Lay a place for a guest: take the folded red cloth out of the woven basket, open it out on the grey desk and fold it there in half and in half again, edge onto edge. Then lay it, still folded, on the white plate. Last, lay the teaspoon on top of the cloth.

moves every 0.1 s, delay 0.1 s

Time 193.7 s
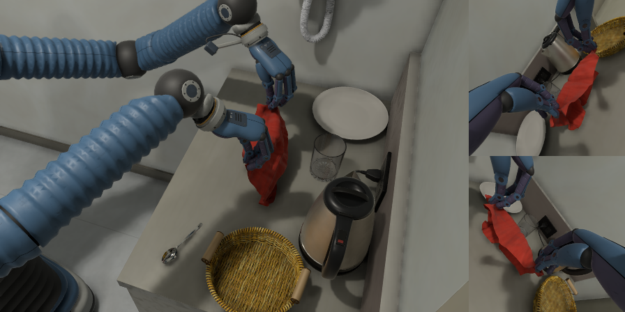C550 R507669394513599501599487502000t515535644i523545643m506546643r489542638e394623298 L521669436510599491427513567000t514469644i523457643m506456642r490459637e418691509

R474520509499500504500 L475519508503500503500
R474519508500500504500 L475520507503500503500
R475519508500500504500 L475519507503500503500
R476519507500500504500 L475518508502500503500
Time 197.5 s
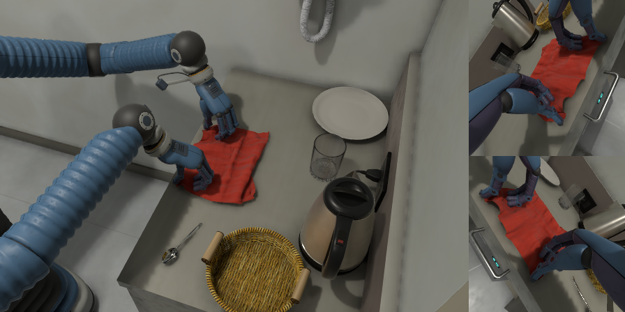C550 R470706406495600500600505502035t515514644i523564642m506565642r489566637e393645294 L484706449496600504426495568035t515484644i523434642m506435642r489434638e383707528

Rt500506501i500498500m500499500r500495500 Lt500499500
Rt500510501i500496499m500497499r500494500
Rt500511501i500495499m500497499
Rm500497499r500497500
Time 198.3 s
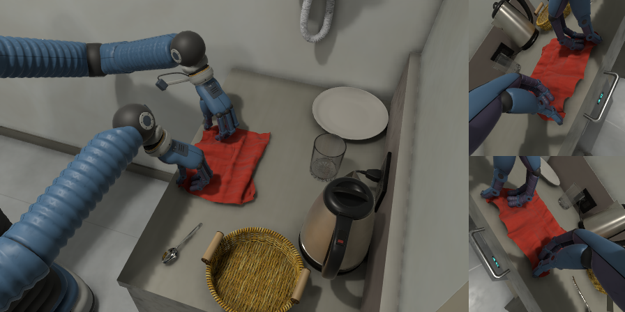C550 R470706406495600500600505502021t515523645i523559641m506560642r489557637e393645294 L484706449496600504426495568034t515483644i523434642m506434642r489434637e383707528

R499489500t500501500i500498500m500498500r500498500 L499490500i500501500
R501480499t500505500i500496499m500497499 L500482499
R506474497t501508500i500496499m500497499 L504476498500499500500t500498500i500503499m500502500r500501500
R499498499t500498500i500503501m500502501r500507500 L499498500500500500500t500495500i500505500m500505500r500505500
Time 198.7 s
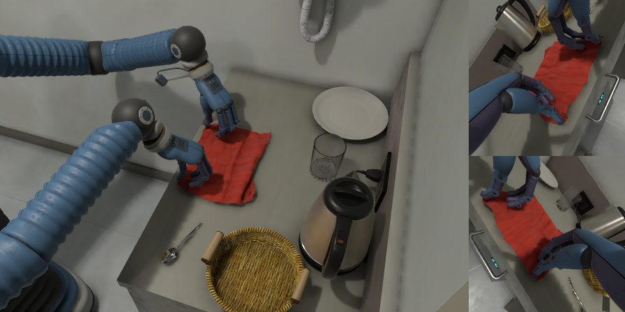C550 R471701406495600500600505502016t515526645i523556641m506558641r489554637e393643294 L485701449496600503426495567033t515483644i523434643m506434642r489434637e384705529

R495509501t500495499m500503501r500507500 L496508500t500499500i500501500m500501500
L496506500t500496500i500503499m500501499
R499496500 Lt500495500i500503499m500501499
R498498500
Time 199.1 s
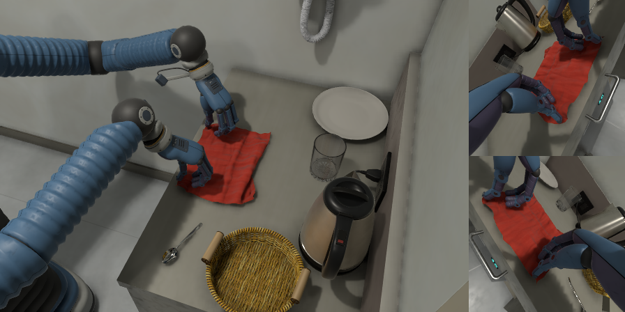C550 R470702406495600500600505502022t515523644i523560642m506560642r489561637e393642294 L484702449496600503426495568025t515478644i523439642m506437642r489439637e385705529

Li500502500m500502500
R499495499 L499496500t500500501i500501500m500501500r500499500
R500491499 L499492499t500504500i500497500m500498500r500497500
R500489498 L500489499t500507500i500494501m500496501r500496500
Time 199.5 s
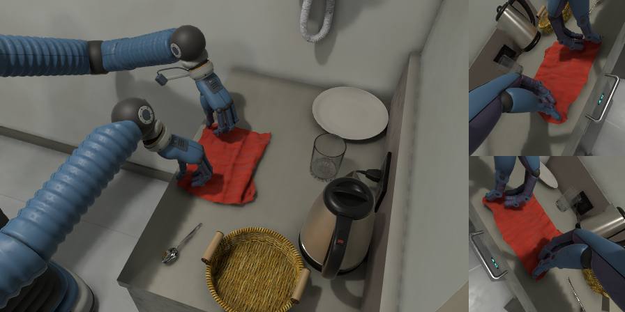C550 R470701406495600500600505502022t515523644i523560642m506560642r489561637e393642294 L484702449496600503426495568020t515475645i523441642m506439641r489438637e385705529

R500488498 L500489499t500502500i500498501m500499501r500499500
R510489495 L508489497500498500500t500499500i500501500r500503500
R525489491 L520487494500495500500t500493500i500504499m500502499
R536491487500501500500 L531488492500492500500t500500499i500502500m500502500r500501500
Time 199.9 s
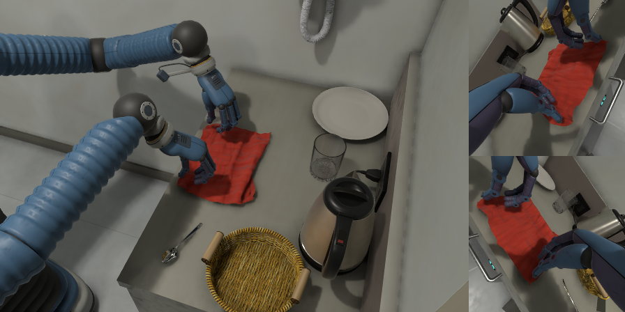C550 R474697405495600500600505502022t515523644i523560642m506560642r489561637e393640293 L487698448496600503425495566025t515478645i523438642m506437642r489438637e388702529

R540492485 L537490491500491500500t499500500i500501500m500501500r500501500
R540493485500501500500 L538492490500492499500t500502500m500501500
R540493484500502499500 L538493489500492499500
R537493486 L534494490500492499500
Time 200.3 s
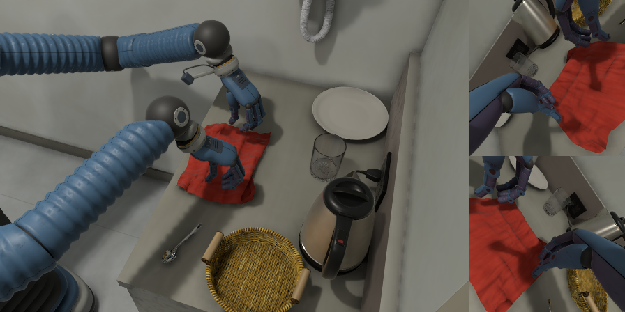C550 R491695399494600500600506500022t515523644i523560642m506560642r489561637e395638298 L503695445495600503418494556023t515477645i523440642m506439642r489439637e400697523

R532494487500501499500 L529494491500493499500r500499500
R523495491 L521494493500495499500
R515496494 L513495496500497499500
R507497496 L506496498
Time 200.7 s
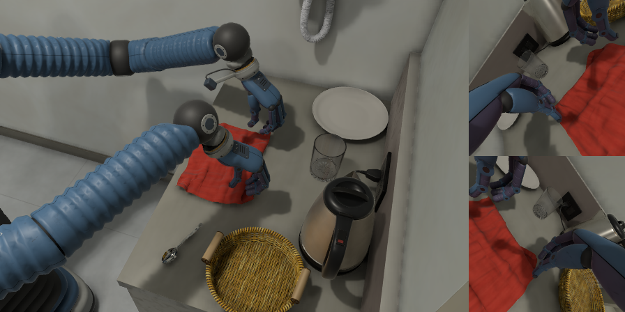C550 R504694395494600500600506499022t515523644i523560642m506560642r489561637e396637304 L515693442495600503413494549023t515478645i523440642m506439642r489439637e409695516

hold
R499498500 L499498499
hold
hold
R500500500 L499500500500499500500
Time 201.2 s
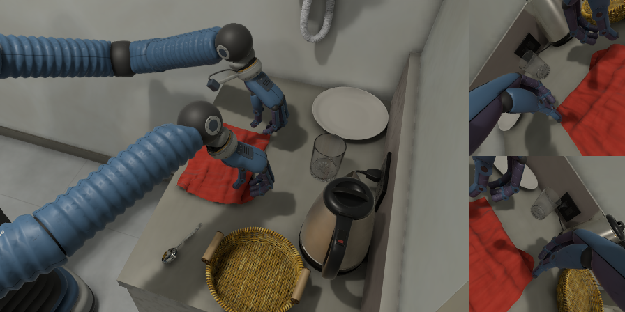C550 R506693394495600500600505499022t515523644i523560642m506560642r489561637e396637305 L516693441495600503413495548023t515478645i523440642m506439642r489438637e410695514

R501503501500501500500 L500503499
R505508503500502500500 L502509498500498500500
R508514506500503500500 L504516498500497499500
R508518505 L503519499
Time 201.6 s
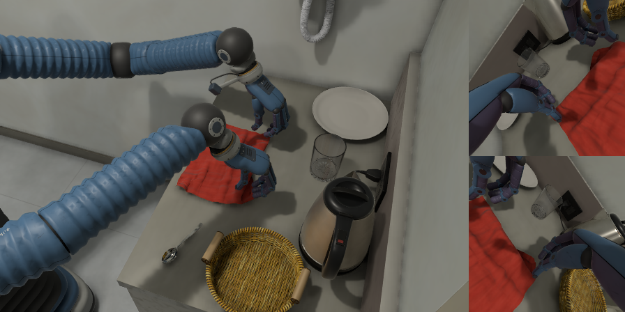C550 R508696395494600500600506497022t515523644i523560642m506560642r489561637e396638308 L517697441495600503411494546023t515478645i523440642m506439642r489438637e410696514

R505519503500501499500 L501519499500499500500
R502515501 L500514499
R499509500 L499508499
R498504499 L499504500
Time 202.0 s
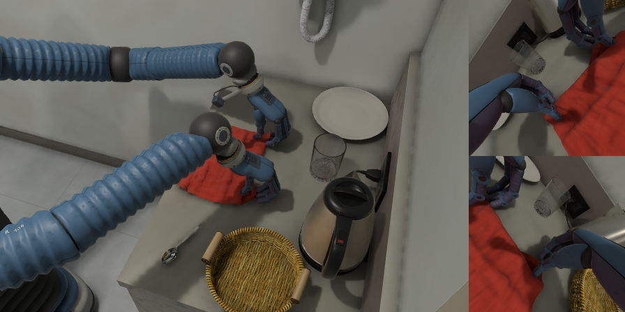C550 R510705397495600500600505496022t515523644i523560642m506560642r489561637e397642313 L518705440495600502411495545023t515478645i523440642m506439642r489438637e408699513

R498503499 L498503500
R499502499
L499500500
R499499500
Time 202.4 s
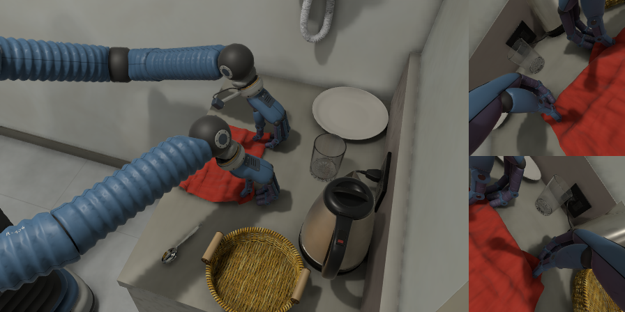C550 R510706397495600500600505496022t515523644i523560642m506560642r489561637e397643313 L518706441495600502411495545023t515478645i523440642m506439642r489438637e407700514

hold
Lt499500500
Rt500499500
Rt499500500i500499500
R498500500t500504500i500496500m500496500r500496500 Lt500496500i500503500m500504500r500503500
Rt500505500i500495500m500495500r500495500 Lt500495500i500504500m500505500r500505500
Rt500505500i500495500m500495500r500495500 Li500504500m500505500
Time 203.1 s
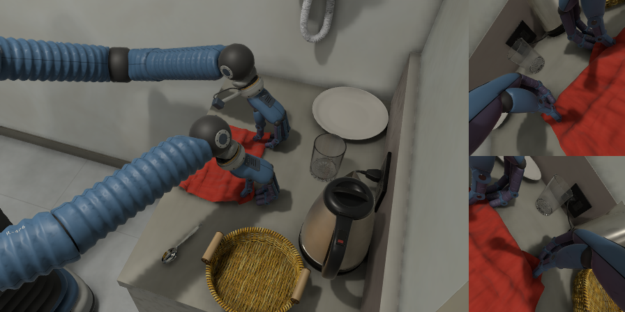C550 R510706397495600500600505496018t515524644i523557642m506558642r489559637e397643313 L518706441495600502411494545020t515477644i523442642m506442642r489440637e407700514

R499500499t500505500i500495500m500495500r500495500 L499499499t500495500i500504500m500505500r500505500
Rt500505500i500495500m500495500r500495500 Lt500495500i500504500m500505500r500505500
Rt500505500i500495500m500495500r500495500 Lt500495500i500505500m500505500r500505500
Rt500505500i500495500m500495500r500495500 Lt500495500i500505500m500505500r500505500
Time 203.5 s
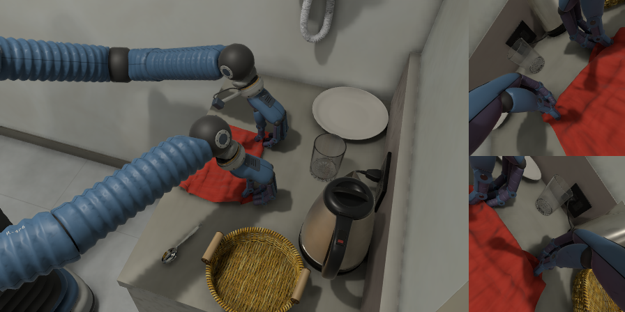C550 R510706397495600500600505496008t514527644i523550643m506551642r489552637e397643313 L518706441495600502411494545010t515473644i523447642m506448642r489447637e407700513

Rt501505500i500494500m500495500r500495500 Lt500495500i500505500m500505500r500505500
Rt501505500i500494500m500495500r500495500 Li500505500m500505500r500505500
Rt501505500i500495500m500495500r500495500 Lt500495500i500505500m500505500r500505500
Rt500505500m500496500r500495500 Li500505500m500505500r500505500
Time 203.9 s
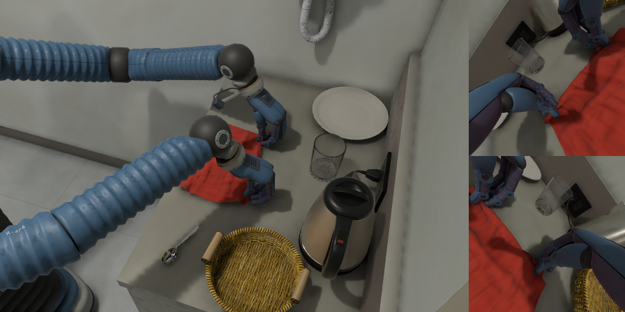C550 R510706397495600500600505496000t515530644i523544643m506545642r489546638e397643313 L518706441495600502411495545001t514470644i523453642m506454642r489453637e407700513

Ri500498499 Li500505500r500504500
Rt500503500i499497499m500499499 Lt501496500i499502499m500502499
Rt501507500i499495498m500498498 Lt501491500i498504498m500503498
Rt501512500i498493497m500497498 Lt501486499i498506496m500504497
Rm500496498
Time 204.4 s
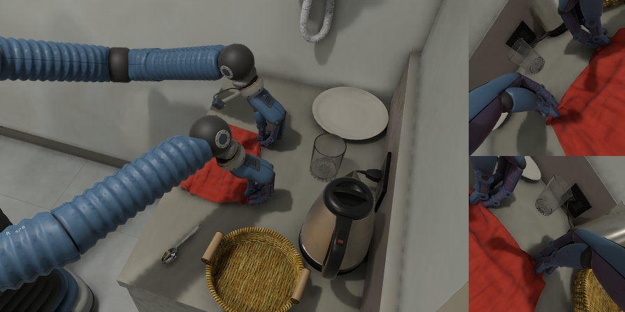C550 R510706397495600500600505496000t515530644i524542643m506542642r489542638e397643313 L518706441495600502411495545000t514470644i523456643m506456643r489458637e407700513

Rt501512499
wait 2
Rt501512499
R499497499 L498497500500500499500
R498494498500501499500 L497492501499500498500
R498487496500501497500m499496498 L495484501498500497500
R497479494499501495500 L492476502498500496500
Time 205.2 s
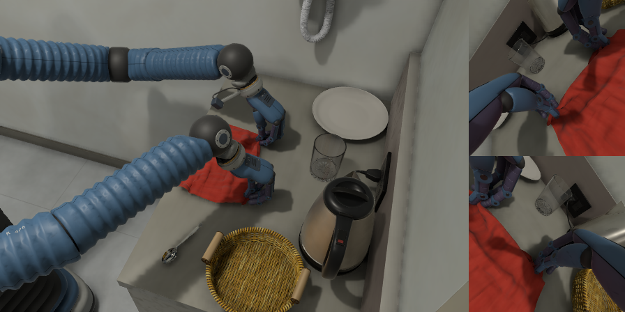C550 R510706396495600500600505495000t514531644i524542643m507542642r489542638e397643312 L518706441496600502411496545000t515469644i523455642m506455643r489458637e407700514

R496475493499502493500 L491471502498500495500
R496475493500502494500 L491471502497500495500
R498479494500501495500 L492476502498500496500
R498485496500501497500 L495483502499500497500
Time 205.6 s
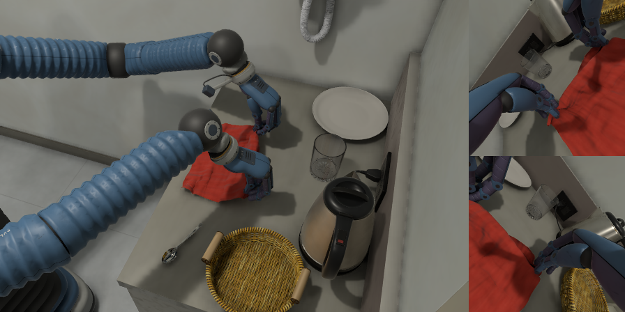C550 R510697394504600500600496493000t514532644i524542643m506542642r489542638e396637306 L515695441503600498411504545000t515469644i523455642m506455643r489458637e405698517

R498492498500501498500 L497490501499500498500
L498495500
hold
hold
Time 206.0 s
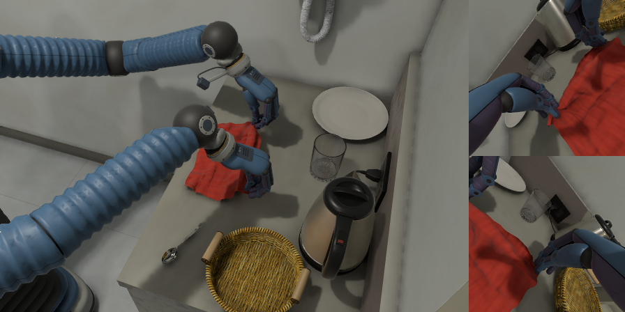C550 R510693393507600500599493492000t514532644i524542643m506542642r489542638e396635304 L514691442506600497411507544000t515469644i523455642m506455643r489458637e404698519

R500500499 L502501499499500498500
R502503498 L505505498499500496500
R505508496 L509511497498500495500
R507510494 L512515496497500494500
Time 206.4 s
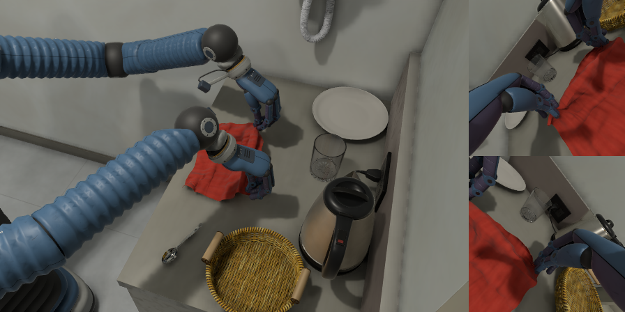C550 R511695392507600500599493492000t514532644i524542643m506542642r489542638e396636305 L516693441510599496411511544000t515469644i523455642m506455643r489458637e403699518

R507512494 L512516496497500495500
R507512494 L510515497499500498500
R505511496500500502500 L506514497502500504500
R503510497500500504500 L504512498505500509500
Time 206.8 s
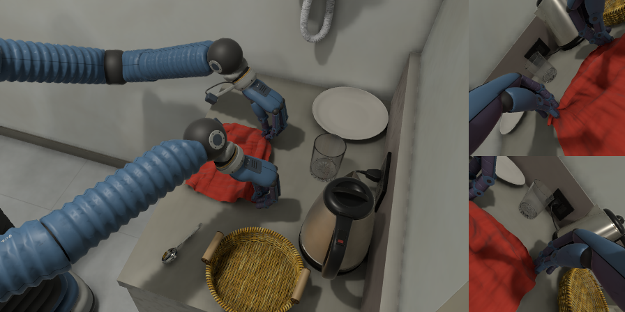C550 R515701390506600500599494492000t514532644i524542643m506542642r489542638e396639306 L522701440514599493412515544000t515469644i523455642m506455643r489458637e402704516

R502509498501500505500 L503509499506500510500
R502507498501500506500 L501507499505500509500
R501505498500500505500 L500504498504500507500
R499502500500500504500 L500501499503500506500
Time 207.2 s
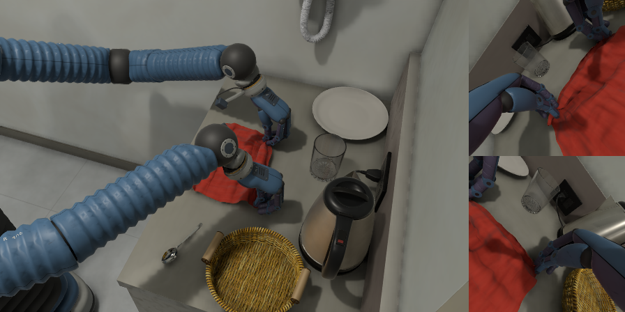C550 R516705389498600500600502492000t514532644i524542643m506542642r489542638e397642310 L522705440500600500411499545000t515469644i523455642m506455643r489458637e408701513

hold
hold
hold
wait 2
R500498499 L500498499t501488499i498506497
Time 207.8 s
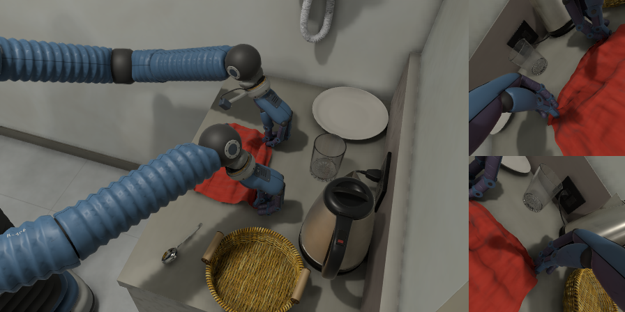C550 R516706389495600500600505492000t514532644i524542643m506542642r489542638e397642313 L522706440495600502411495545000t515469644i523455642m506455643r489458637e410699511

R501498498t501505500i499500498m500502499r500506500 L502498498t501494500i499500498m500499498r500494501
R501498498t501495501i500513500m500513500r500516501 L502498498t500504501i500489500m500489500r500487500
R501498499t501487501i500520500m500516500r500521501 L502498499t500512501i500483500m500483500r500483500
R501498499t500486500i500518500m500515500r500513499 L502498499t500514500i500484500m500485500r500489499
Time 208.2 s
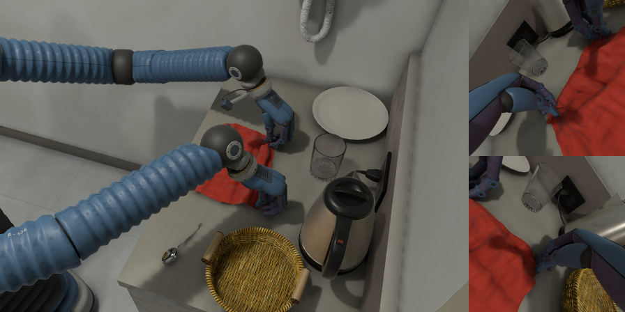C550 R517706389495600500600505492005t515530644i524550642m506551642r489553638e397642313 L523706439495600502411495545007t515470645i523448642m506448642r489448638e411699510

R502498499m500510500r500507499 L502498499t500510499r500490500
R502498499i499503500 L502498498t500503500i500497500
R501497499t500499500r500502500 L502498498
R501497499 L502497498
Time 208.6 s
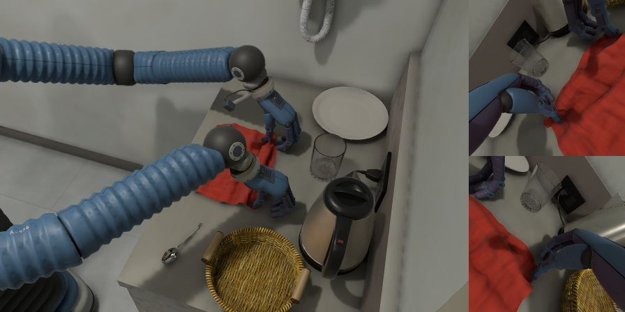C550 R518706389495600500600505492029t515519644i523564642m506564642r489564637e397643314 L525706439495600502411495545031t515482645i523436642m506436642r489436638e412699509

R501498499 L502497499t500499500
R500498499
hold
hold
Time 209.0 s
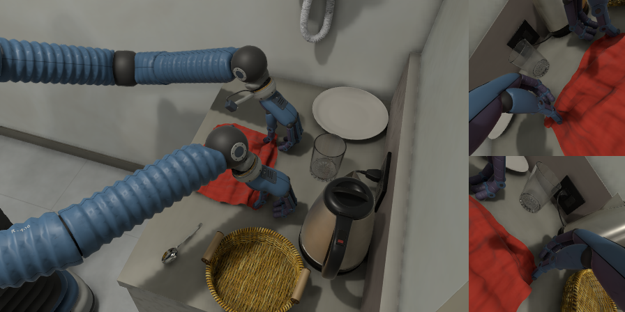C550 R519706388495600500600505492030t515519644i523564643m506564642r489565637e397643315 L526706439495600502411495545030t515481645i523436642m506436642r489435638e412699508

hold
R498496500 L499495499
R498491500 L500490499
R498484501t500504500i500496500m500497500r500497500 L503482499t500497500i500503500m500503500r500504500
R496477502t500502500i500498499m500499500r500496500 L507476499t500496500i500504500m500504500
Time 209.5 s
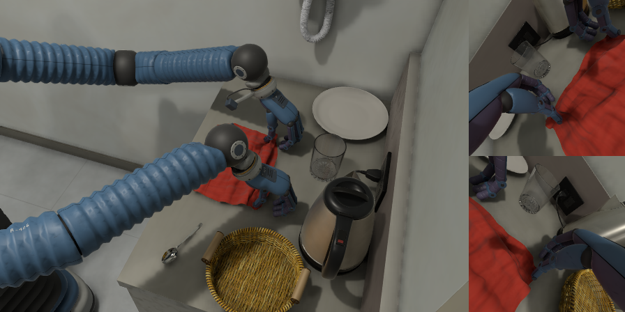C550 R519704388495600500600505492030t515519644i523564643m506564642r489564637e397642315 L526704438496600502411495545030t515481645i523436642m506436642r489436638e413699508

R495477503t500507501i500496499m500498500 L509476498t500499500i500501500m499500500r500504500
R495482502t500502500i500498500m500498500 L509482498t500496500i500502499m500501499r500501500
R496489502t500502500i500499500m500499500 L506490499t500499500i500501500m500501500
R498494501t500505499i500497499m500498499 L503495500t500499500m500501500
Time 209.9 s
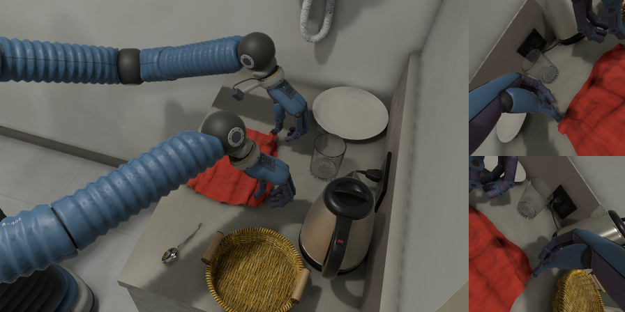C550 R517696389495600500600505492021t515524645i523560642m506561642r489561637e397637314 L530696438495600502411495545023t515477645i523439641m506439642r489440638e418695505

Rt500499500i501500500m500500501 Lt500495500i499503500m500502500
Rt500498500i500501501m500499501 Lt500501500i500499500m500499500
Ri500501501m500499500 Lt500497500i500501500m500501500
R496498500500499500500t500496500i500503500m500502499r500502500 L496498498t500506500i500496501m500496501r500496500
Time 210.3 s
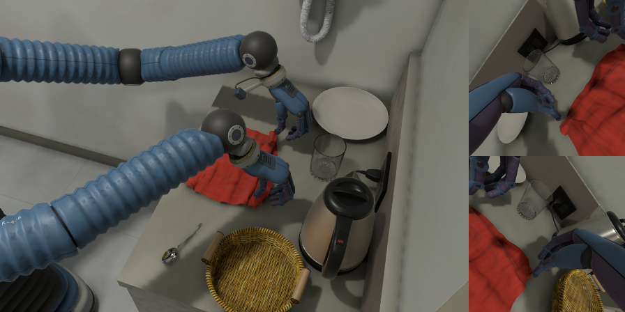C550 R517696390495600500600505492021t515524645i523560642m506560643r489561637e397637314 L531696438495600502411495545020t515475645i523440642m506440642r489440638e419694504

R493500502t500493500i500506500m500506500r500506500 L492500495
R487504506500498500500t500493500i500507500m500507500r500507500 L486503490500501500500i500497500m500497500
R481508509500497500500 L479506485
R481511509500497500500 L476509483500501500500
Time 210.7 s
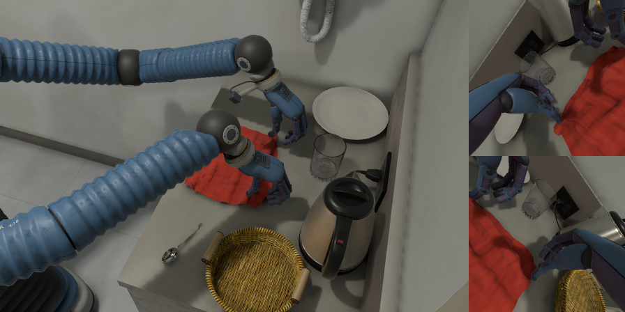C550 R514698392495600500600505494034t515517645i523566642m506566642r489567637e397637312 L527698435496600502411495545028t515480645i523437642m506437642r489436638e417696505

R485514507500497500500 L479513485
R490515505 L486514490500501500500
R495511501 L493513496
R498507500 L498509499
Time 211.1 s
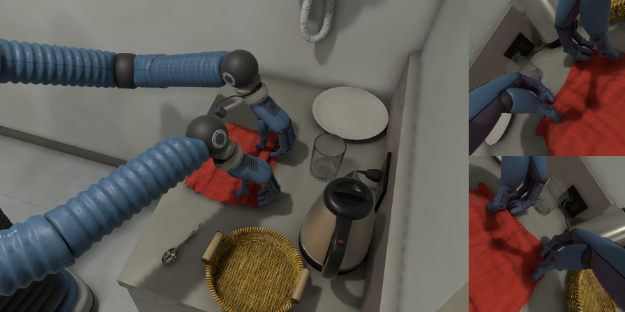C550 R509704394495600500600505497036t515516645i523567642m506567642r489568637e396640309 L520704430496600503411495546028t515480645i523437642m506436642r489436638e413700506

R499504499 L499506499
R499502499 L499503499
hold
hold
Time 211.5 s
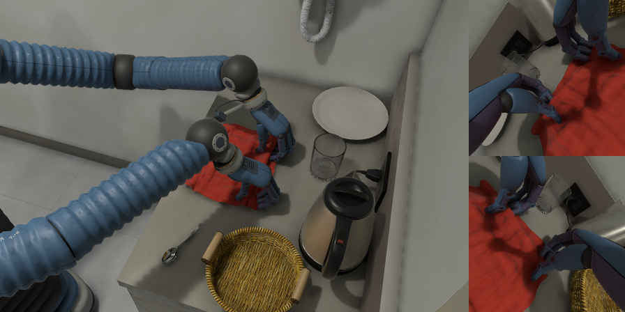C550 R509706394495600500600505497036t515516645i523567642m506567642r489568637e396642309 L520706430496600502412495546029t515480645i523437642m506436642r489436638e412701507

Rt500497499i500502500m500502500r500502500 Lt500503500i500497501m500498500r500498500
R500500500t500493499i500507500m500505500r500505500 L500499499t500507499i500493500m500494500r500494500
R501500499t500488499i500512500m500508500r500508500 L501499499t500511499i500488500m500492500r500492500
Rt500484498i500516500m500511500r500510500 L501499499t501514498i501484500m500490500r500490500
R500499499t500486498i500518500m500514500r500510500 L501499499t500513498i500482500m500488500r500490500
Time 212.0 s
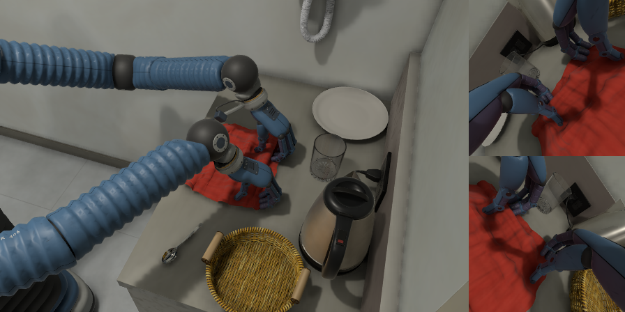C550 R509706394495600500600505497047t515510644i523572641m506572642r489573637e396642310 L520706429496600502412495546040t515486644i523431641m506431642r489430638e413701506

R500499500t500495499i500514500m500512500 L501500498t500510499i500482500m500485500r500490500
R501500500i500509500 L501500499t500507499i500485500m500487500r500492500
R501500500i500504501r500499500 L501500499m499490500
Rt500504501i500496501m500498501r500497500 L501500499
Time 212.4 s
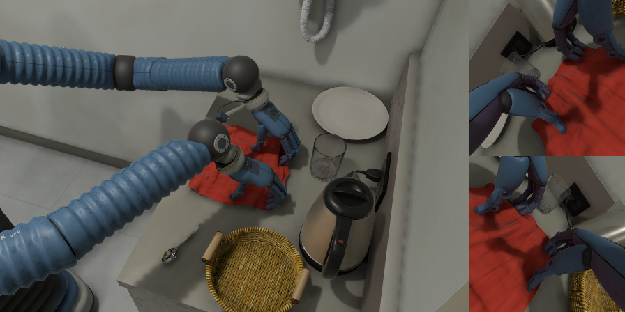C550 R510706394496600500600504497073t515499643i522589641m506586641r489583637e397642310 L521706429496600502412496546072t515500643i523410641m506414642r489417638e413701506

R500500500t500508502i500492501m500495501 L501500499t500497501i500501501m500500501r500501500
R501500500t500509502i500491500m500495500 L501500499t500492502i500507501m500505501r500502500
Rt500508502i500492500m500495500r500497500 L501500499t500489502i500509500m500506500
R500500500t500504500i500495500m500496500r500495500 L501501499i500508500
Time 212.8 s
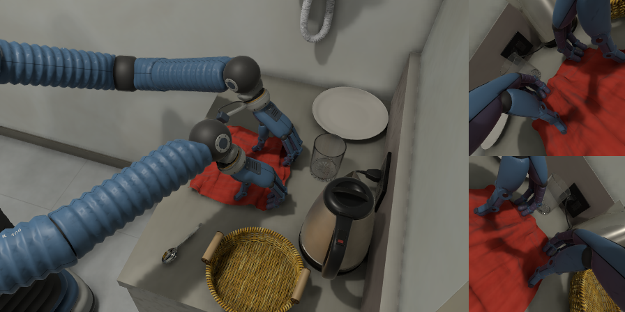C550 R511706394496600500600504497060t515507644i522582642m506582642r489580637e397642311 L522706428496600502412496546071t515498644i523410642m506412642r489416638e413701505

Rt500501500m500496500r500495500 Lt500494501i500506500m500504500r500503500
Rr500496500 L500500500t500497500m500504500r500505500
R499500499i501498501m500498501r500496500 Lt500499500r500505500
Rt500499499m500499500 L499500500m500502500r500504500
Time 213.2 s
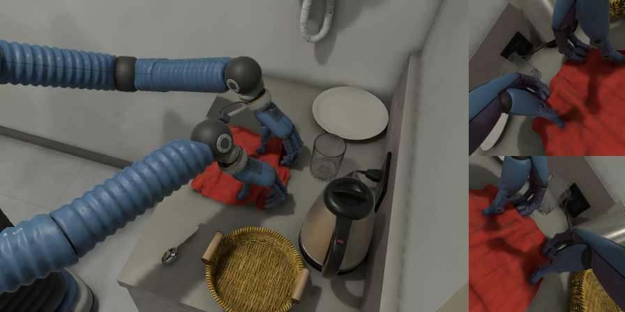C550 R511706394496600500600504497053t515509645i522578641m506577642r489575637e397642312 L523706428496600502412496546056t515489645i523418641m506419641r489420638e414701504

Ri500499500 Lt500501500i500502501m500502501r500503500
Rm500499500r500499500 Li500501501
R498500500i500499500r500499500 Lt500501499
R498499500500500501500r500499500 Lt500499500i500501500m500501500
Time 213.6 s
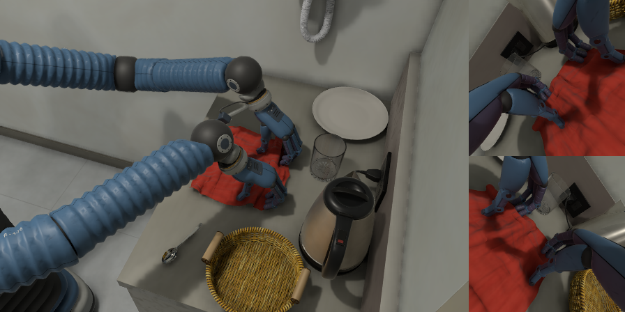C550 R511706394496600500600504497052t515508644i523576641m506575642r489572637e397642312 L523706428496600502412496546054t515490645i523419642m506421642r489424638e414701504

R498495500r500501500 L499496500t500497500i500502500r500501500
R499490500t500502500m500499500r500498500 L499491501t500499500m500502500r500502500
R500485499t500505500i500496500m500495500r500495500 L501484502501499501500t500497500i500504500m500505500r500506500
R502482497501500500500t500508500i500493500m500492500r500491500 L503481504t500494500i500507500m500508500r500508500
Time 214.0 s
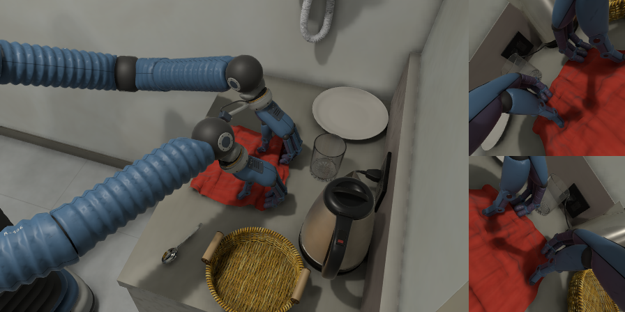C550 R512704394495600500600505497050t515510644i523575642m506574642r489570637e397641312 L523705428496600502411495546051t515488644i523421642m506423642r489426638e415701504

R505485495t500510500i500490500m500490500r500495500 L506484508500497500500t500491500i500509500m500509500r500510500
R508489494501501499500t500505500i500490500m500490500r500495500 L509489511500496500500t499496500i500510500m500510500r500506500
R510492494t500505500i500491500m500495500r500496500 L511492513500496500500t499495500i500510500m500505500r500505500
R511492493501501499500i500496500m500496500 L511492513500496500500t500496500i500504500m500505500
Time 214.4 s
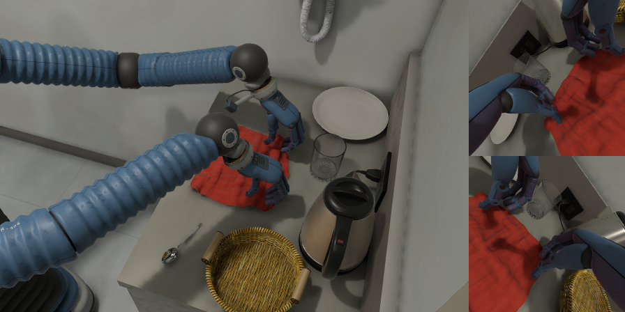C550 R515699392495600501600505496026t515521644i523563642m506562642r489562637e397639312 L526699432495600502410494542031t515481644i523433642m506435642r489437638e417698504

R511492493501501498500t500502500i500501500m500499500 L511491512500496499500i500504500m500504500
R510491493t500506500i500499499m500498499 L511491511500496499500i500501500m500501500
R508492493t500501500i500500501m500501500 L508492510500497500500t500494500i500504499m500501499
R506493495501500499500t500504500i500498500m500499500 L506494508500497500500t499500500i500502500m500501500
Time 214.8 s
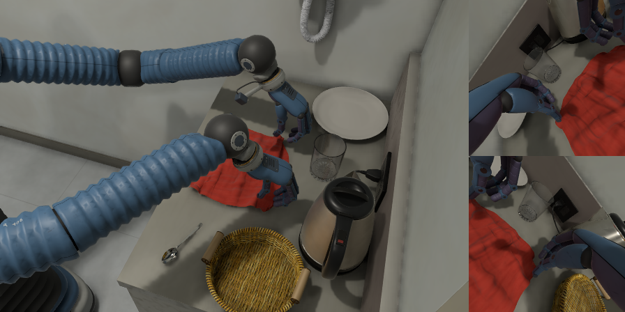C550 R520697390497600502600503496019t515526644i523560641m506560641r489560637e397638314 L532697438495600502407495537023t515477644i523438642m506439642r489439638e419695504

R503496497t500498500i500498501m500499501 L503495504t500498500i500501500
Lt500503500i500500501
hold
hold
R499502501 L498502496
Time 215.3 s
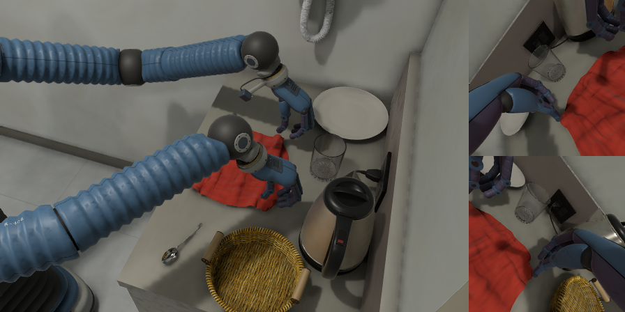C550 R522696389497600503600503496019t515524644i523559643m506559642r489560637e397637315 L533696439495600502407495535021t515476644i523440642m506440642r489439638e419694504

R499507502 L498506491
R499515503 L498513485
R500518502 L498517483
R499516502 L498517488
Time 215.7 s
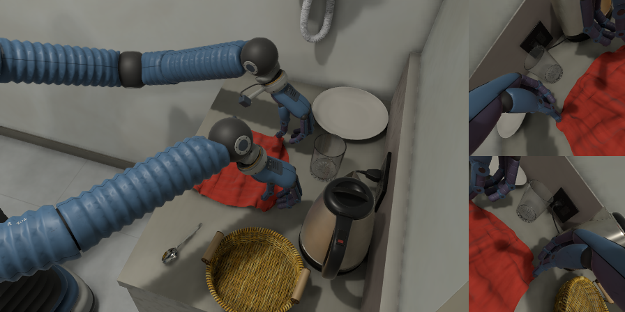C550 R522700390498600503600503496019t515524644i523558643m506559642r489560637e397639317 L533699436495600502406495535022t515477644i523440642m506440642r489439638e419696502

R498511501 L499512495
R498506500500500499500 L499508499
R498503500 L498505500
R498501499
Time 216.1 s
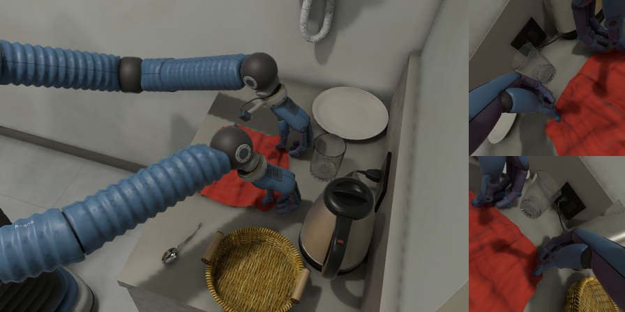C550 R522706390498600503600502496019t515524644i523558643m506559642r489560637e397643318 L533706433495600502406495535022t515477644i523440642m506440642r489439638e418699501

hold
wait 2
Rt499500500 L499500499
Rt499502500i500497500m500498500r500498500 Lt500499500i500502500m500502500r500502500
Rt500505500i500494500m500495500r500495500 L499500500t500495500i500505500m500505500r500506500
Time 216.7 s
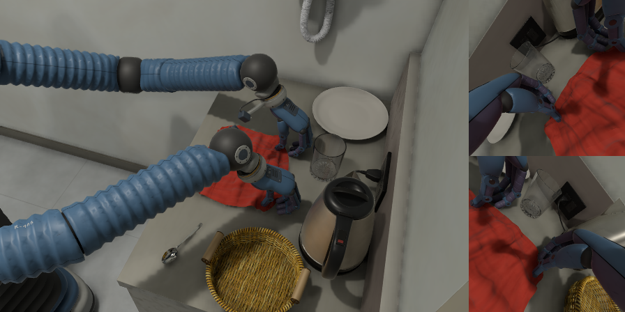C550 R522706390498600503600502496019t515524644i523558643m506559642r489560637e397643318 L533706433495600502406495535022t514477644i523440642m506440642r489439638e418699501

Ri500494500m500495500r500495500 Li500505500
Rt500505500i500494500m500495500r500495500 Lt501495500i500506500m500505500r500506500
Rt500505500i500494500m500495500r500495500 Lt501495500i500506500m500505500r500506500
Ri500494500m500494500r500495500 Lt501495500i500506500m500505500r500506500
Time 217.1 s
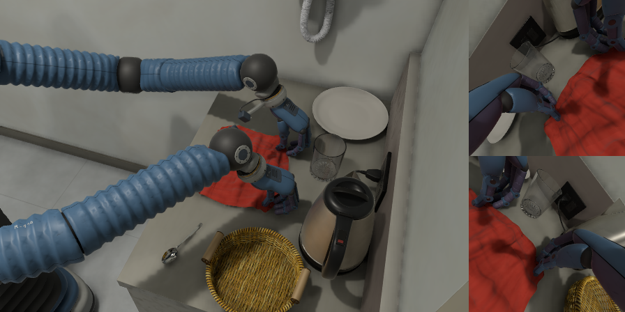C550 R522706390498600503600502496010t515527644i523551643m506553642r489554637e397643318 L533706433495600502406495535014t514474644i523446643m506445642r489445638e418699501

Rt500505499i500493499m500494499r500495500 Lt500495500i500506500m500505500r500506499
Ri500493499m500494499r500495500 Lt500495500i500506500m500505500r500506499
Rt500505500m500495500r500495500 Lt500495500i500506500m500505500r500505500
Rt500501500m500495500r500495500 Lt501495500i500505500m500505500r500505500
